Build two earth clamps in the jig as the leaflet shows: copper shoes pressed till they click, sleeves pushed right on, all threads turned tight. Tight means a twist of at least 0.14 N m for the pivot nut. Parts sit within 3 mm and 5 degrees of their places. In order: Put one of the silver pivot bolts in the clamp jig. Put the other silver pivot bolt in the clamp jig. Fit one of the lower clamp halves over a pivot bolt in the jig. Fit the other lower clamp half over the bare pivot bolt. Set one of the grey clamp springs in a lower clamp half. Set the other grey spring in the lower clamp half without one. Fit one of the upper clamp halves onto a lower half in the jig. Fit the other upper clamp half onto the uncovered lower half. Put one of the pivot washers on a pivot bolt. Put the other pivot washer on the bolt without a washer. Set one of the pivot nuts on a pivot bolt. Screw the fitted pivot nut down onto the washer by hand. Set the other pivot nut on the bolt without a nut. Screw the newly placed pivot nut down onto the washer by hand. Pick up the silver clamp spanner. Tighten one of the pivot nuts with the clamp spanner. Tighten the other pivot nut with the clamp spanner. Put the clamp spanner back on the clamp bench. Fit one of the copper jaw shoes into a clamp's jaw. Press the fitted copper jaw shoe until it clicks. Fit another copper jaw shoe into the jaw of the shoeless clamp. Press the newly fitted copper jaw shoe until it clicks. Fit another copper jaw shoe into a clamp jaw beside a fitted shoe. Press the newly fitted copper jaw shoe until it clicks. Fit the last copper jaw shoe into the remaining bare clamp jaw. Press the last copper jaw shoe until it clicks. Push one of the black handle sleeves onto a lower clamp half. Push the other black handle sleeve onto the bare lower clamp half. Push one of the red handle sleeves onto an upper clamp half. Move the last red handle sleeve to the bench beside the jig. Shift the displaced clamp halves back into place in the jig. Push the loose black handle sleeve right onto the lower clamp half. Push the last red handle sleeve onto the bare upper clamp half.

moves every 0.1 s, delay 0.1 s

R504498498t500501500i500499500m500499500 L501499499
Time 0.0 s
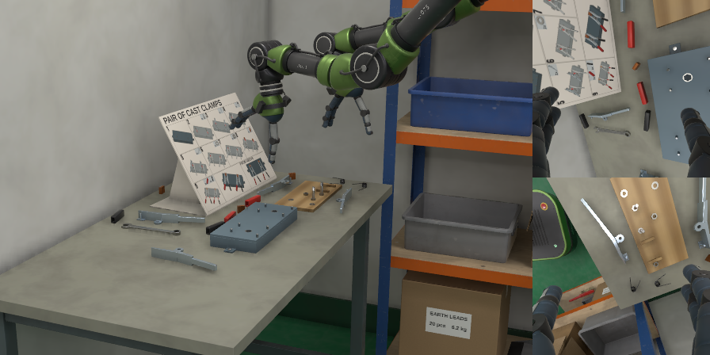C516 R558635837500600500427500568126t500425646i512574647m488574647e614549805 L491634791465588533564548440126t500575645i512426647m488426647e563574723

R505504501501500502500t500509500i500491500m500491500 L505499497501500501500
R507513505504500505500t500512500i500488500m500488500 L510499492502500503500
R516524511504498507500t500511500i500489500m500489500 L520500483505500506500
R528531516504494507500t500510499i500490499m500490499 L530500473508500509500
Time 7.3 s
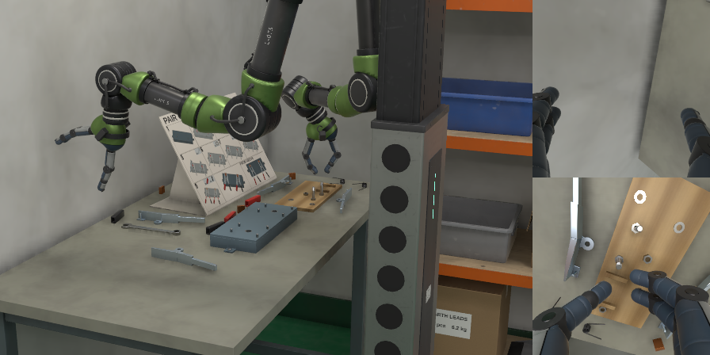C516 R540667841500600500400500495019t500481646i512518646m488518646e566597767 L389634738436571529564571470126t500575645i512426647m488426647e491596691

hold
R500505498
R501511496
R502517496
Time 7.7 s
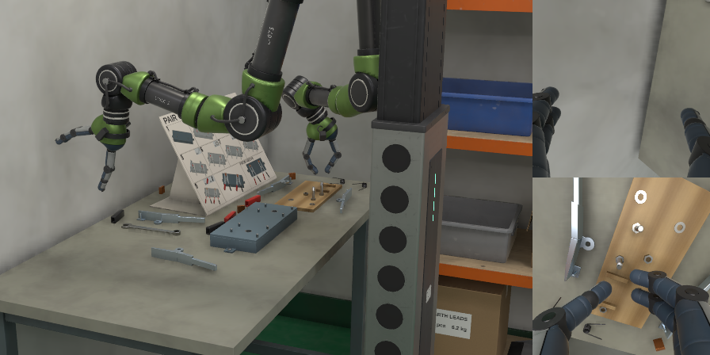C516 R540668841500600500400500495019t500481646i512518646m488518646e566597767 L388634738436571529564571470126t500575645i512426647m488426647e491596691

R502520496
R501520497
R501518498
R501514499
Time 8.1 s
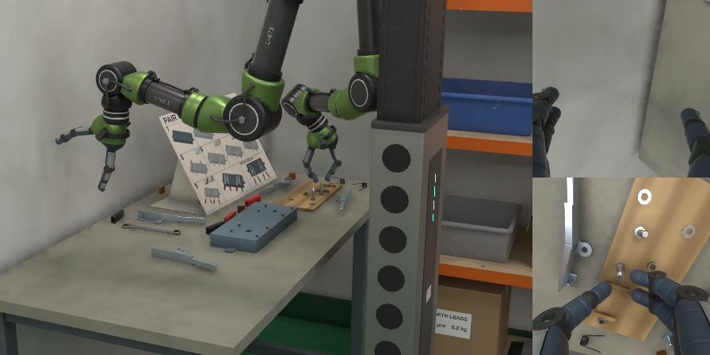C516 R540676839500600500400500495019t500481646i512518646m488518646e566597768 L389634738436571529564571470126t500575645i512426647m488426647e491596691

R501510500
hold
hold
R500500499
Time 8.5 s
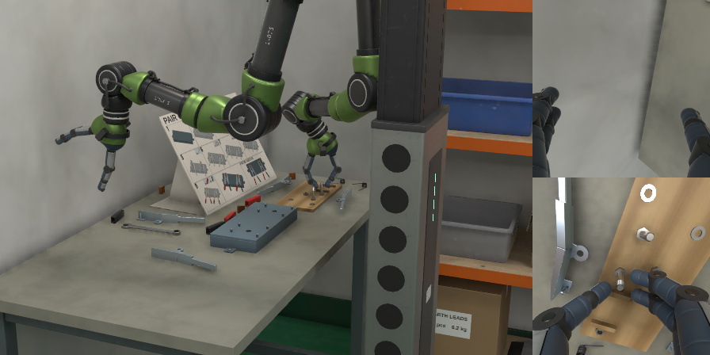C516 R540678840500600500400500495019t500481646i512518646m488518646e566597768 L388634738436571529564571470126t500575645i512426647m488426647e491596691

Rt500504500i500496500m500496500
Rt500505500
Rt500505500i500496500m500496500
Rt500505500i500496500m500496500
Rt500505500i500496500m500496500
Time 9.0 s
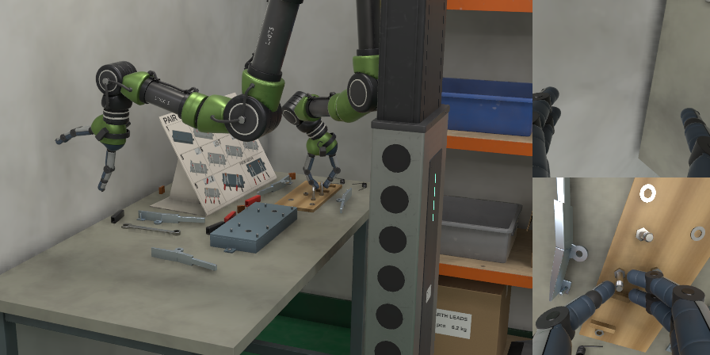C516 R540678839500600500400500495011t500486646i512514646m488514646e566597768 L388634738436571529564571470126t500575645i512426647m488426647e491596691

Rt500505500i500496500m500496500
Rt500505500i500495500m500495500
Rt500505500i500495500m500495500
Rt500500499i500501500m500495500
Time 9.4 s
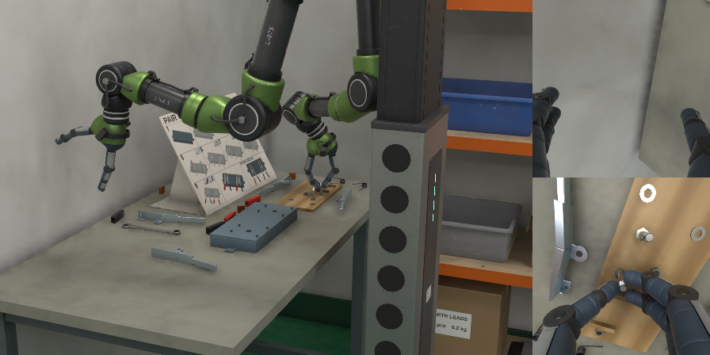C516 R540678839500600500400500495001t500491646i512510647m488508647e566597768 L388634738436571529564571470126t500575645i512426647m488426647e491596691

Rt500502499i500498499m500499500
Rt500506498i500495498m500498499
Rt500510496i500491497m500496497
R501499500t500511495i500490496m500494497
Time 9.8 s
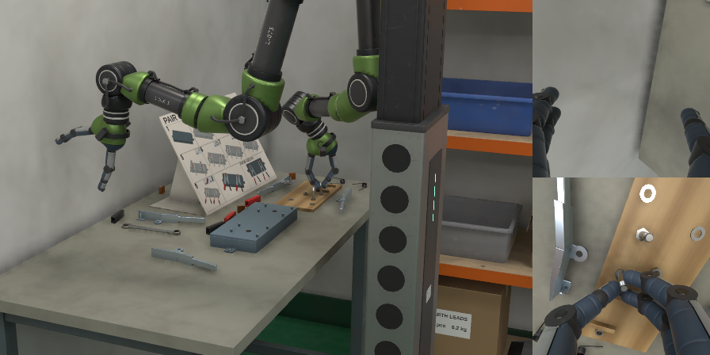C516 R540678839500600500400500495000t500493645i512510647m488506646e566597768 L388634738436571529564571470126t500575645i512426647m488426647e491596691

R501497500i500489496
R501493500i500488495
R501488499
R501483499
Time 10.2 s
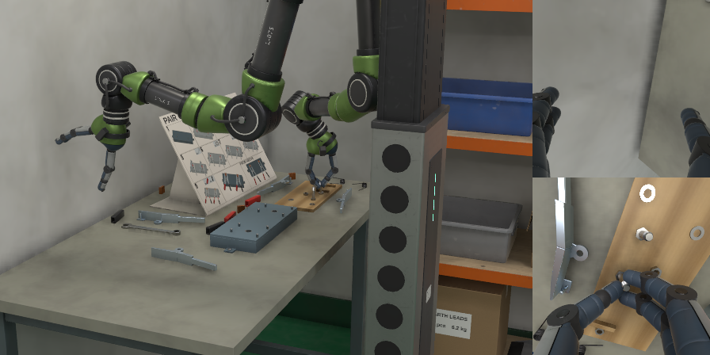C516 R540677840500600500400500495000t500495645i512510647m488503645e566597768 L388634738436571529564571470126t500575645i512426647m488426647e491596691

R501482499
R501484500
R501489500
hold
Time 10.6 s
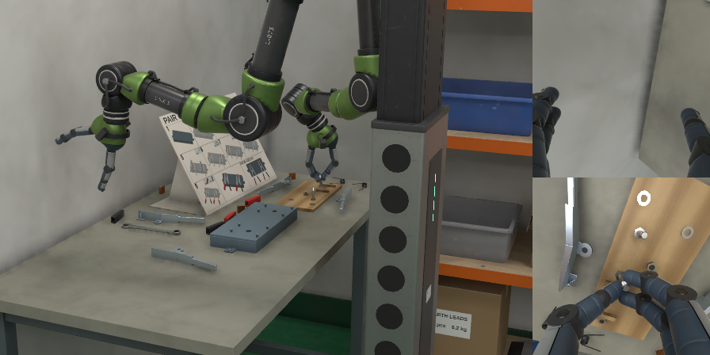C516 R540672839500600500400500495000t500495645i512510647m488503645e567597767 L388634738436571529564571470126t500575645i512426647m488426647e491596691

hold
hold
R494491492500501501500t500507497
R486484483501502502500
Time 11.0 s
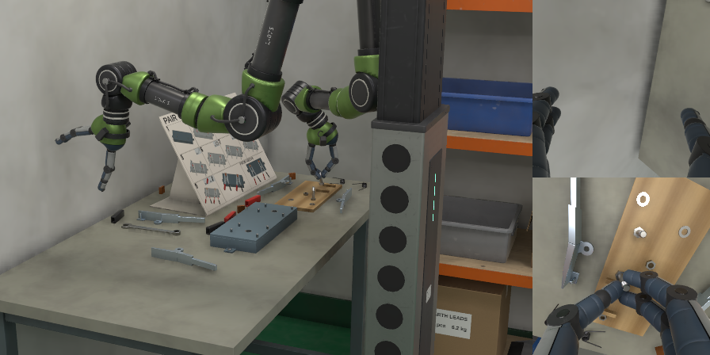C516 R540670839500600500400500496000t500495645i512510647m488503645e567597767 L388634738436571529564571470126t500575645i512426647m488426647e491596691

R473484469501503505500
R463490457501504508500
R458499447501505510500
R457505441502507511500
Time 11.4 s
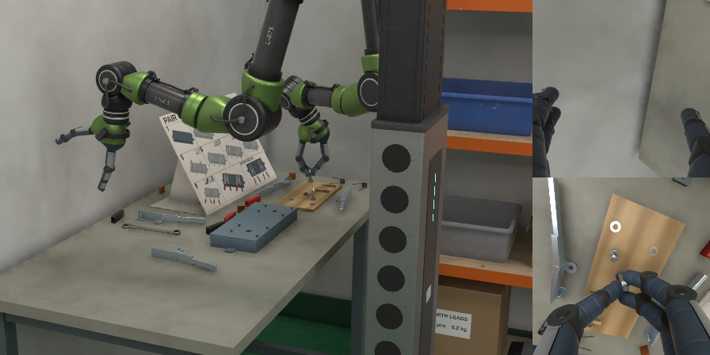C516 R528666827493600502400493500000t500494645i512510647m488503645e574596765 L388634738436571529564571470126t500575645i512426647m488426647e491596691

R461507436501510512500
R465506432500512512500
R469503429498515511500
R472500426497517509500
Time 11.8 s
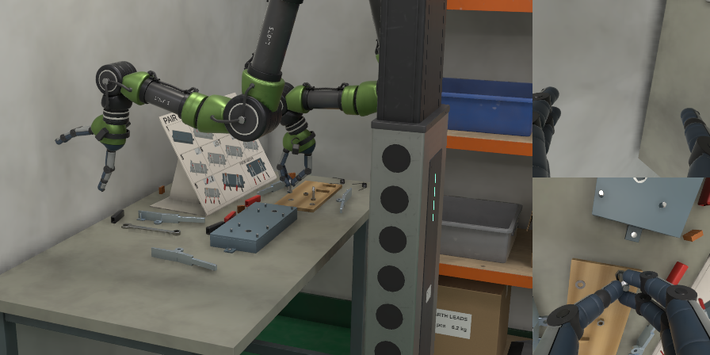C516 R514668805481598506403480512000t500494645i512510647m488503645e586594770 L388634738436571529564571470126t500575645i512426647m488426647e491596691

R473497425496519506500
R474495424494519503500
R473493424493519500500
R472492425493519498500
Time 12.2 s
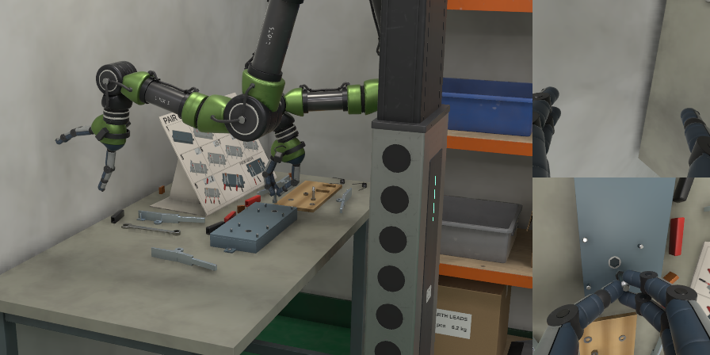C516 R503667777478597507410477537000t500494645i512510647m488503645e586594782 L388634738436571529564571470126t500575645i512426647m488426647e490596691

R471492425493519497500
R471494427494518497500
R472501432494516498500i500487495
R474508441495514499500
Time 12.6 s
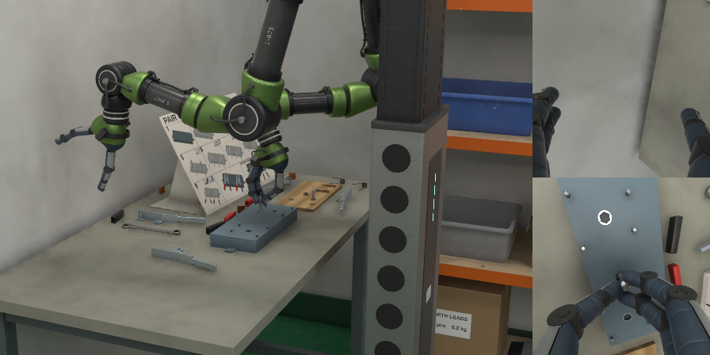C516 R493666754482598506419482555000t500494645i512510647m488503645e572598787 L388634738436571529564571470126t500575645i512426647m488426647e491596691

R481515458496510500500
R489518475
R495514489
hold
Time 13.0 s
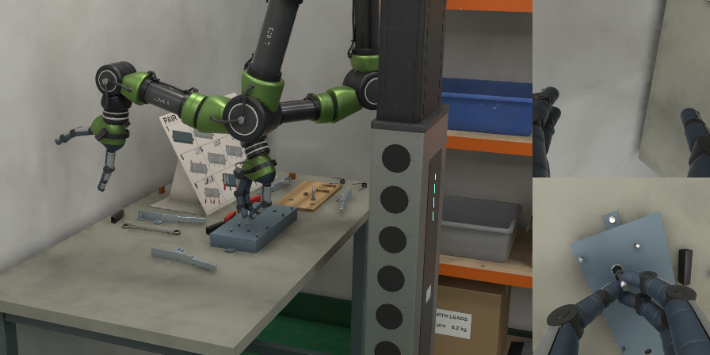C516 R489671745483598505422483561000t500494645i512510647m488503645e564599785 L388634738436571529564571470126t500575645i512426647m488426647e491596691

hold
R501500500
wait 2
R501501500500501499500
R501502500
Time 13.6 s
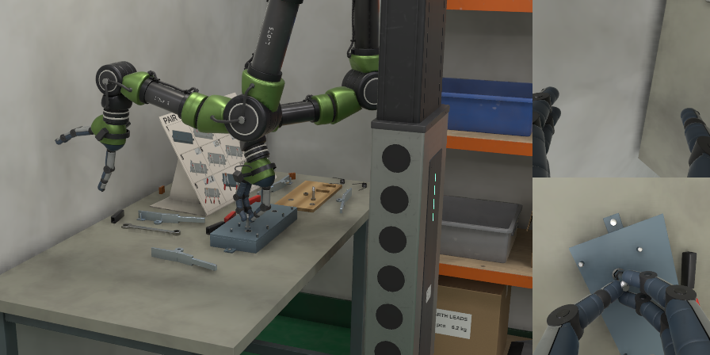C516 R488671745482598504422484561000t500494645i512510647m488503645e564599785 L388634738436571529564571470126t500575645i512426647m488426647e491596691

R502503500500501499500
R502502500500501499500
R502502500
hold
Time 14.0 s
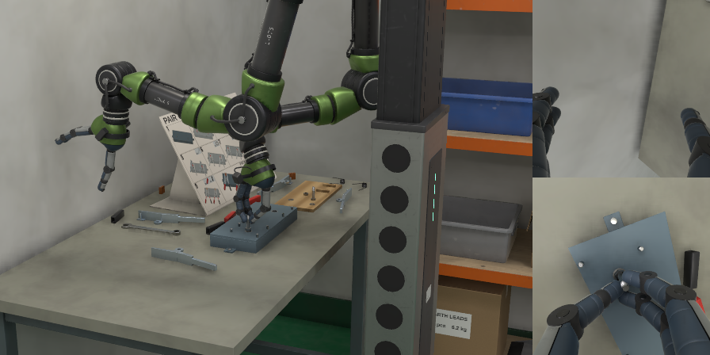C516 R489672745484599504423485562000t500494645i512510647m488503645e563599784 L388634738436571529564571470126t500575645i512426647m488426647e491596691

R501501500
Ri500487494
R501501500
R501502500
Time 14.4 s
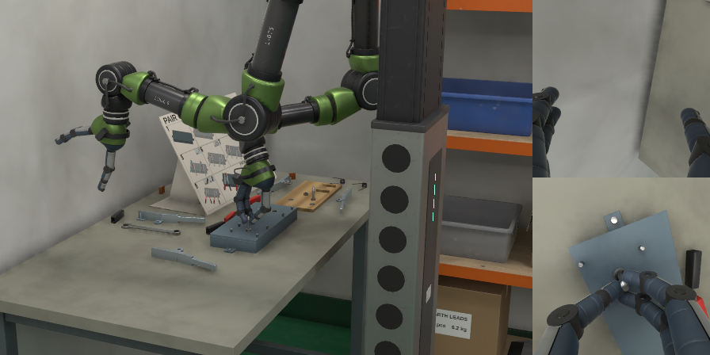C516 R489673745484599504423485562000t500494645i512510647m488503645e563599784 L388634738436571529564571470126t500575645i512426647m488426647e491596691

R501504500
R501504500
R501503500
hold
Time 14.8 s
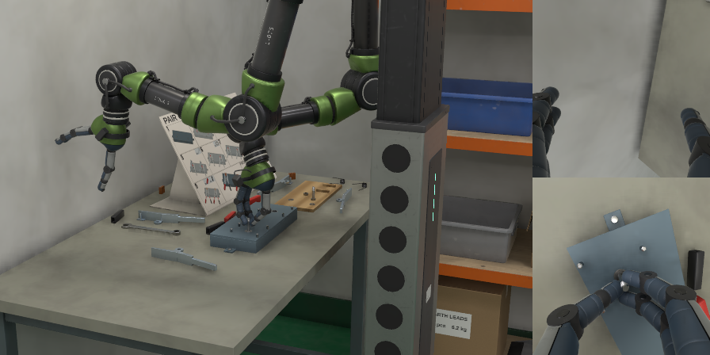C516 R489674745484599504423485562000t500494645i512510647m488503645e563599784 L388634738436571529564571470126t500575645i512426647m488426647e491596691

hold
R501500500
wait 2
Rt500503499i500493497m500499499
Rt500499500i500499500m500499500
Rt500499500i500501500m500502500
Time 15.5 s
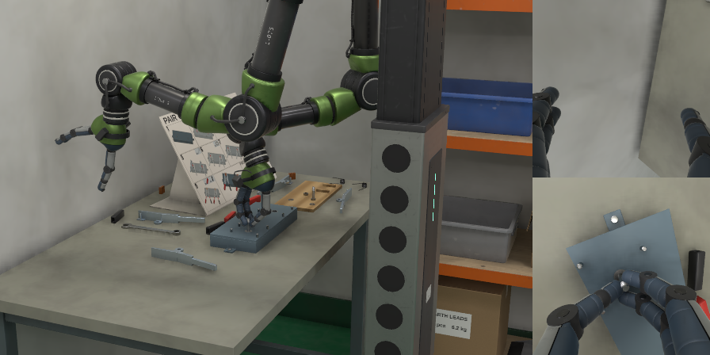C516 R489674745484599504423485562000t500494645i512510647m488503644e563599784 L388634738436571529564571470126t500575645i512426647m488426647e491596691

Rt500498500i500503500m500503500
Rt500497500i500504500m500505500
Rt500491500i500508500m500509501
Rt500489500i500508499m500511501
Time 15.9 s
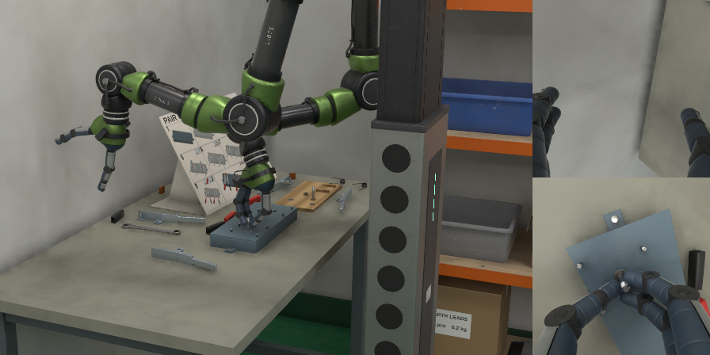C516 R489674745484599504423485562002t500491645i512513647m488507645e563599784 L388634738436571529564571470126t500575645i512426647m488426647e491596691

Rt500492500i500504499m500509501
Rm500506501
Ri500499500
R501494500m500502501
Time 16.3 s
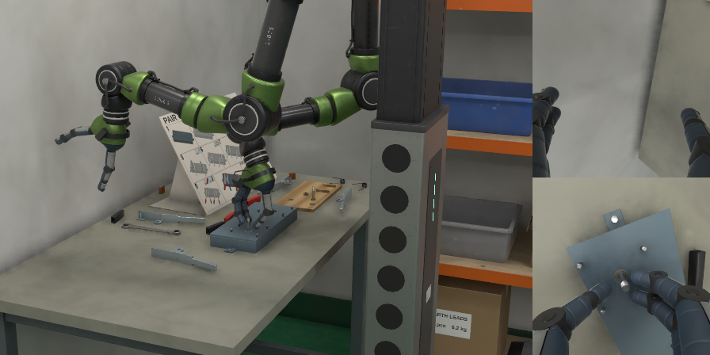C516 R489674745484599504423485562019t500481645i512519646m488517646e563599784 L388634738436571529564571470126t500575645i512426647m488426647e491596691

R501484500
R503472507501498502500
R507460518502494504500
R513455535504489508500
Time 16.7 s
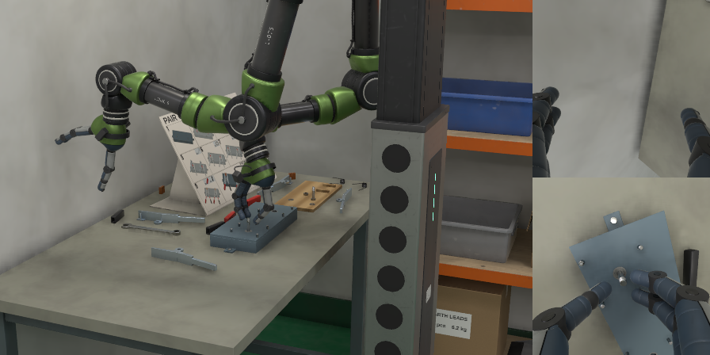C516 R489668746483598505423484561020t500481645i512518646m488518647e566598785 L388634738436571529564571470126t500575645i512426647m488426647e491596691

R519455553507484512500
R522458565510480514500
R522461572513477516500
R520463574516476514500
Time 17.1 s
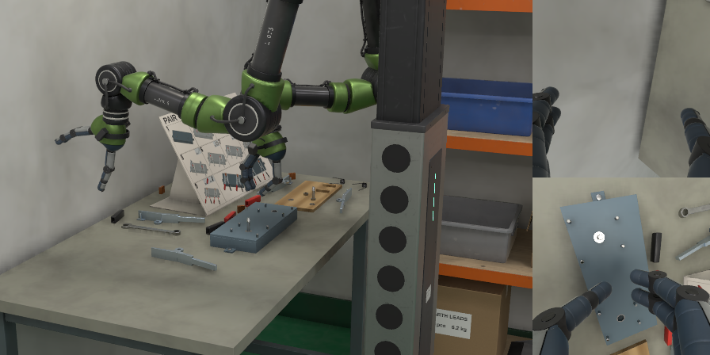C516 R495653764469595507416469544020t500481645i512518646m488518647e584595788 L388634738436571529564571470126t500575645i512426647m488426647e491596691

R518464575518476512500
R516463575520477509500
R515462574521477505500
R515460574522478501500
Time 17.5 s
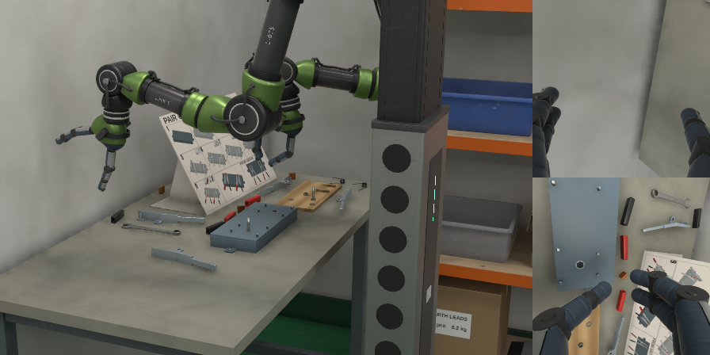C516 R500641789453587514413451512020t500481645i512518646m488518647e598589779 L389634738436571529564571470126t500575645i512426647m488426647e491596691

R515458573522479497500
R516457572521481493500
R518456571519483489500
R521466570515485484500
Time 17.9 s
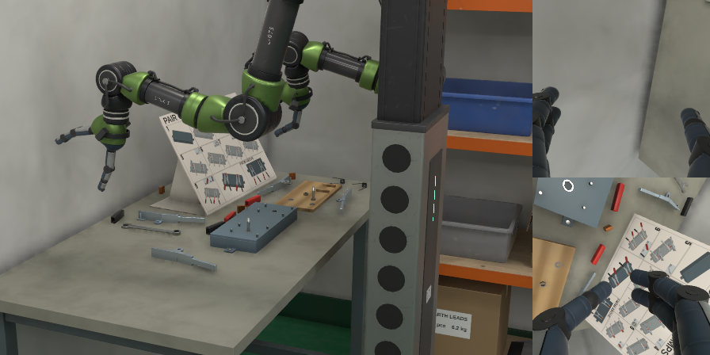C516 R505626814451585522413455479020t500481645i512518646m488518647e594590766 L388634738436571529564571470126t500575645i512426647m488426647e490596691

R524486569510488479500
R526509559503492477500
R525527542497496479500
R524536523493500483500
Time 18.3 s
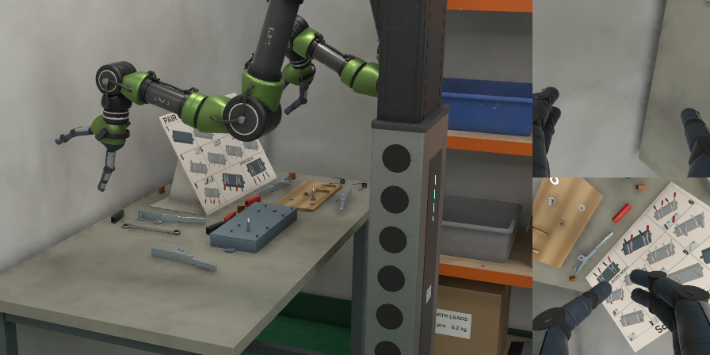C516 R513623835468592523410478464020t500481645i512518646m488518647e578595765 L388634738436571529564571470126t500575645i512426647m488426647e490596691

R523540507491503487500
R523539496489506490500
R524538490489507492500
R524537487489507493500
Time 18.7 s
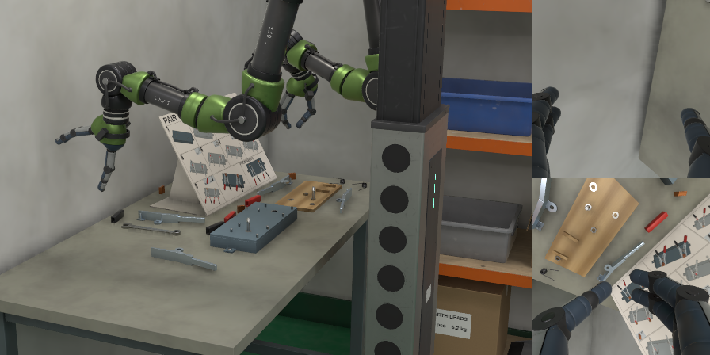C516 R522638837484598511405488470020t500481645i512518646m488518647e574596765 L389634738436571529564571470126t500575645i512426647m488426647e491596691

R524537485490507494500
R523537484492507494500
R521538484493508493500
R517540484495507492500
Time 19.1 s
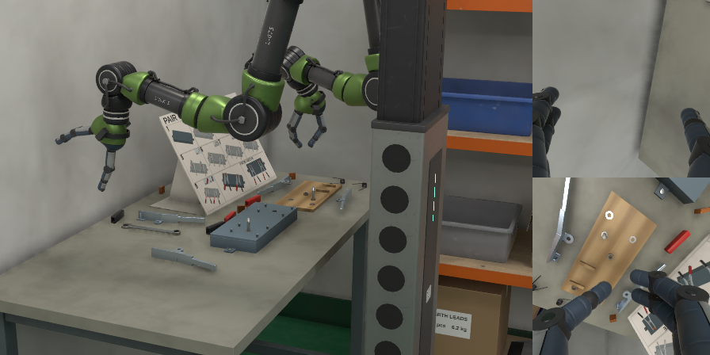C516 R529649833491600503403492478020t500481645i512518646m488518647e575595762 L388634738436571529564571470126t500575645i512426647m488426647e491596691

R513541486497507492500
R509538489499505494500
R505532493
R503522496
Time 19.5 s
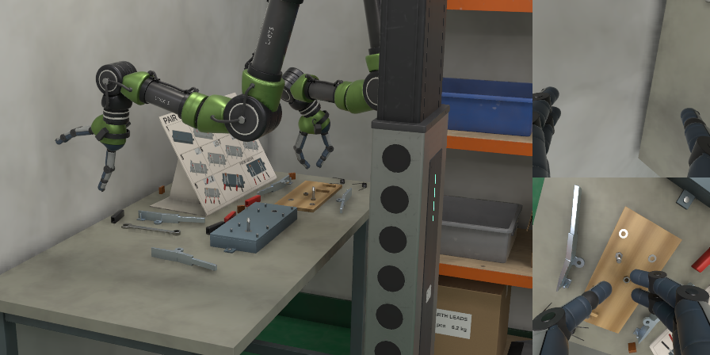C516 R534664828500600499401499486020t500481645i512518646m488518647e575595763 L388634738436571529564571470126t500575645i512426647m488426647e491596691

hold
R501503499501500500500
hold
hold
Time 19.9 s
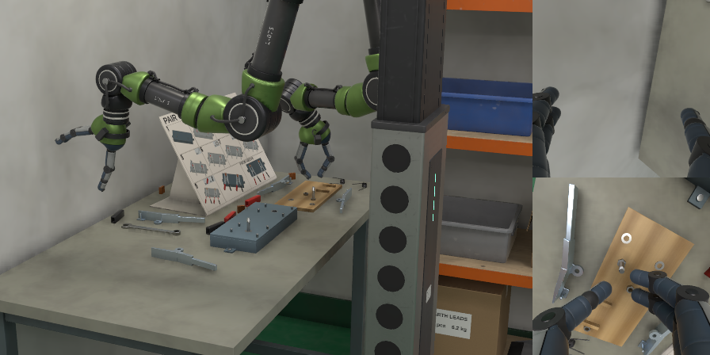C516 R534667827500600500401500486020t500481645i512518646m488518647e575595764 L388634738436571529564571470126t500575645i512426647m488426647e491596691

hold
R500506500
R499512500
R499518500
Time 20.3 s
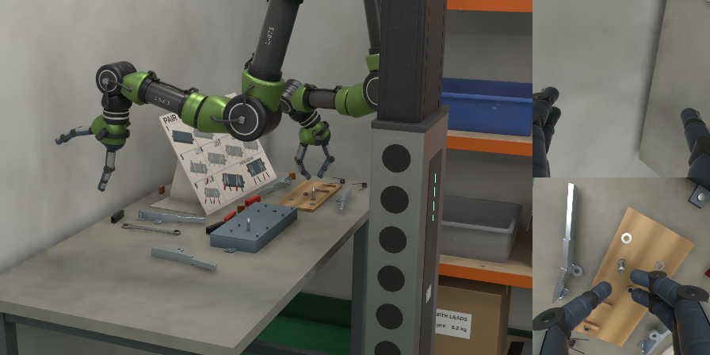C516 R533669827500600500401500486020t500481645i512518646m488518647e575595764 L388634738436571529564571470126t500575645i512426647m488426647e491596691

R499520500
R500520500
R500519500
R501515500
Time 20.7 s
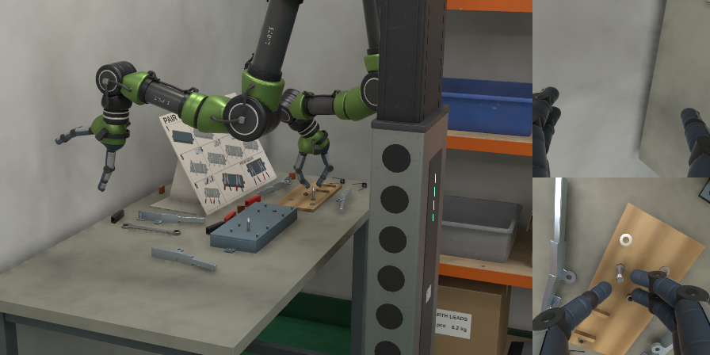C516 R533676828500600500401500486020t500481645i512518646m488518647e574596765 L388634738436571529564571470126t500575645i512426647m488426647e491596691

R501510500
R501505500
hold
hold
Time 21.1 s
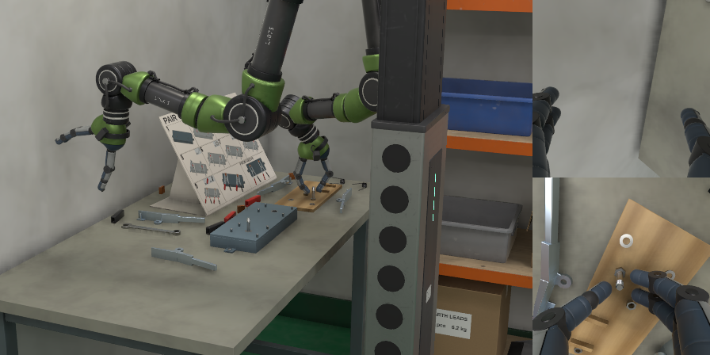C516 R533678828500600500401500486020t500481645i512518646m488518647e573596766 L388634738436571529564571470126t500575645i512426647m488426647e491596691

Rt500504500i500496500m500496500
Rm500495500
Rt500504500i500495500m500495500
Rt500504500i500495500m500495500
Rt500504500i500495500m500495500
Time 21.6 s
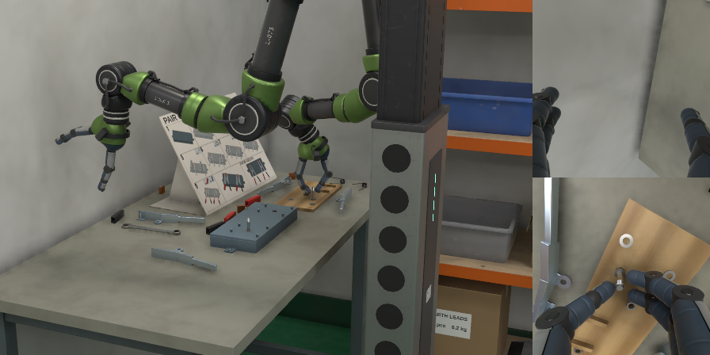C516 R533678828500600500401500486009t500486645i512512646m488512647e573596766 L388634738436571529564571470126t500575645i512426647m488426647e491596691

Rt500504500i500495500m500495500
Rt500505500i500495500m500495500
Rt500505500i500495500m500495500
Rt500501500i500499500m500499500
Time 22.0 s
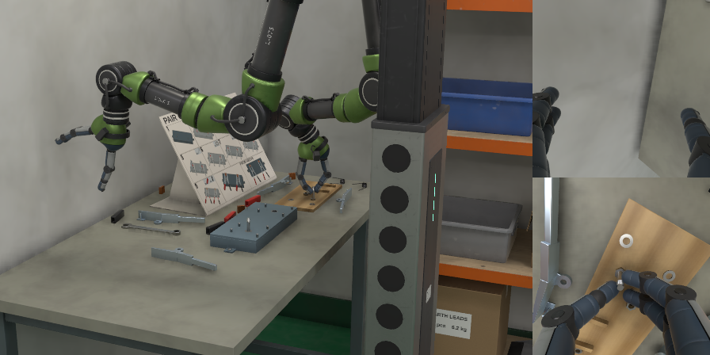C516 R533678828500600500401500486000t500490646i512509647m488506647e573596766 L388634738436571529564571470126t500575645i512426647m488426647e491596691

Rt500503498i500496498m500497498
Rt500507496i500493496m500495497
Rt500509495i500491496m500494497
hold
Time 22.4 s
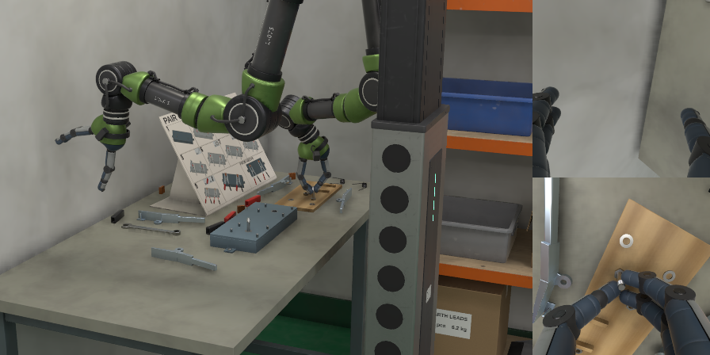C516 R533678828500600500401500486000t500492644i512509647m488502644e573596766 L388634738436571529564571470126t500575645i512426647m488426647e491596691

R501497499i500491496m500496499
R501493499i500490496m500497499
R501488499t500507498
R500484500
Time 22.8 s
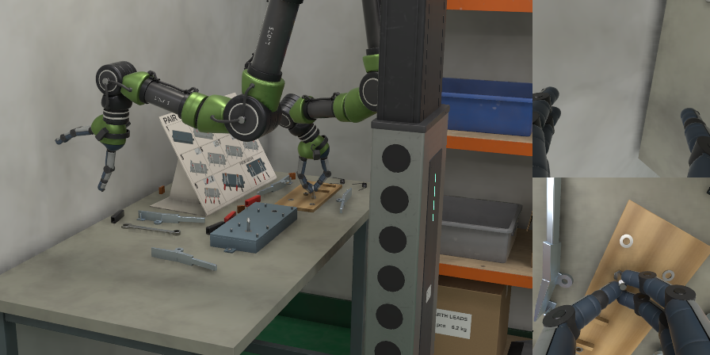C516 R533677828500600500401500486000t500492644i512509647m488502644e574596765 L388634738436571529564571470126t500575645i512426647m488426647e491596691

R500482500
R501484500
R501489500
hold
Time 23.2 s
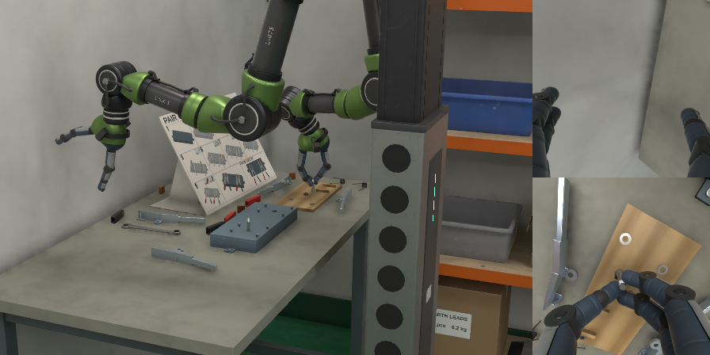C516 R533671828500600500401500486000t500493644i512509647m488502644e574596765 L388634738436571529564571470126t500575645i512426647m488426647e491596691

hold
Ri500489496m500497499
hold
hold
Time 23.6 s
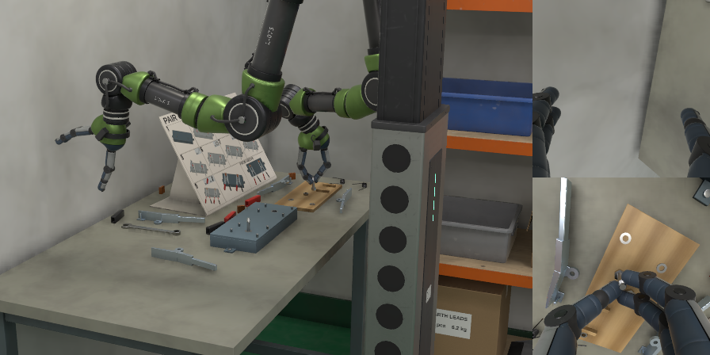C516 R533671828500600500401500486000t500492645i512509647m488502645e574596765 L388634738436571529564571470126t500575645i512426647m488426647e491596691

R497492495499495499500
R492486488498488497500
R484485478496477496500t500508497i500488495
R478490469495467496500
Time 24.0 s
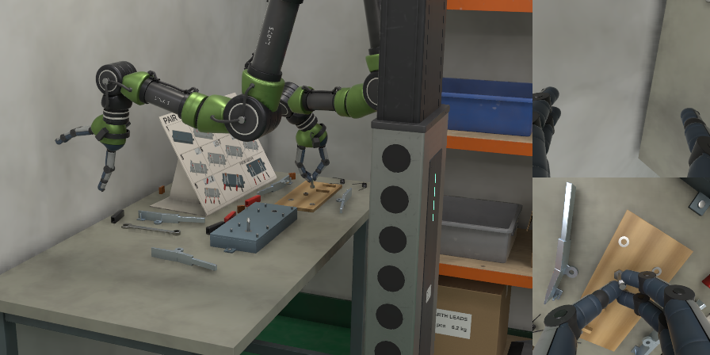C516 R531668824503600498403502474000t500492645i512509647m488501645e577595766 L388634738436571529564571470126t500575645i512426647m488426647e491596691

R474495462495460497500
R473498458495457499500
R473499457495455500500
R473500457495454501500
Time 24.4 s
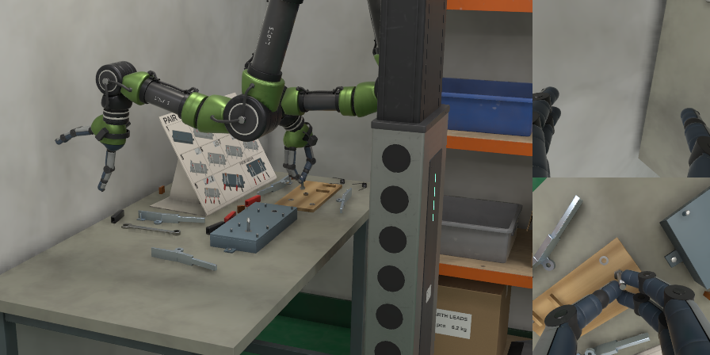C516 R520666810508600495432502427000t500492645i512509647m488501645e584595772 L388634738436571529564571470126t500575645i512426647m488426647e491596691

R473500457495454502500
R473500456494454502500
R473499456494455502500
R473500457494456502500
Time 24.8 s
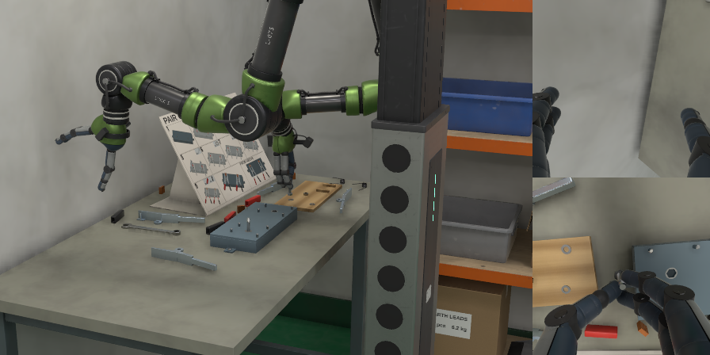C516 R511666797509599494473497404000t500492645i512509647m488501645e586594782 L388634738436571529564571470126t500575645i512426647m488426647e491596691

R475503460494459502500
R479507465494464502500
R486512476496475502500
R492514486497486501500
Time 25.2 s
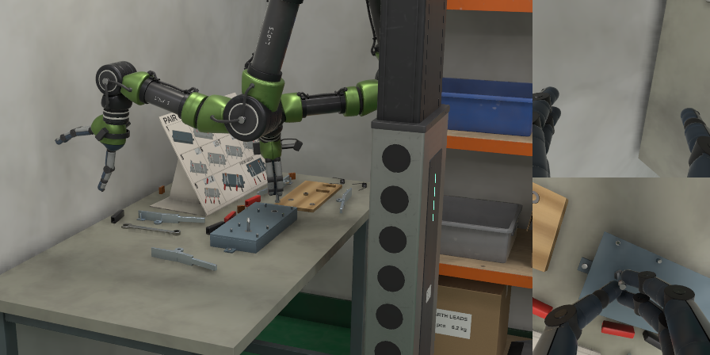C516 R504668785510599492516491402000t500492645i512509647m488501645e584595787 L388634738436571529564571470126t500575645i512426647m488426647e491596691

R497511494
hold
hold
hold
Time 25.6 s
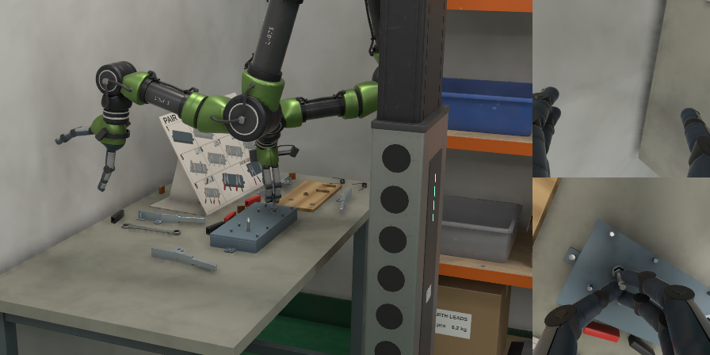C516 R503671784510599491520489403000t500492645i512509647m488501645e583595787 L388634738436571529564571470126t500575645i512426647m488426647e491596691

hold
R501501500
hold
R501502500500499501500
R501502500t500507497i500487494
R502502500
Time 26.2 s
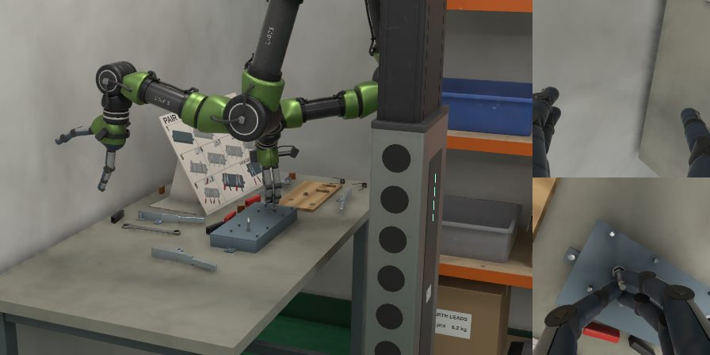C516 R503672784510599491521489403000t500492645i512509647m488501645e583595787 L388634738436571529564571470126t500575645i512426647m488426647e491596691

R501502499
R501502499
R501502499
R501503500
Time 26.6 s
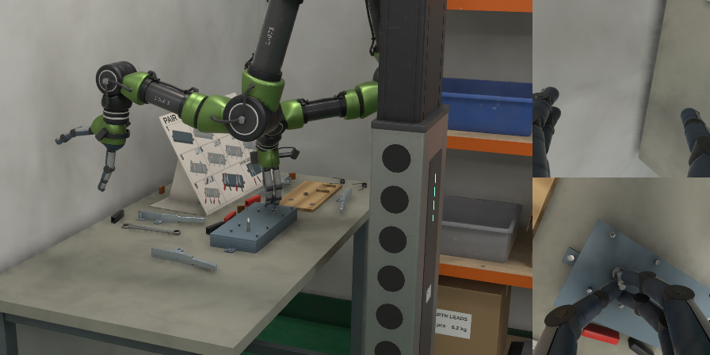C516 R503673784510599492521490403000t500492645i512508647m488501645e583595787 L388634738436571529564571470126t500575645i512426647m488426647e491596691

R501504500
hold
R501502500
hold
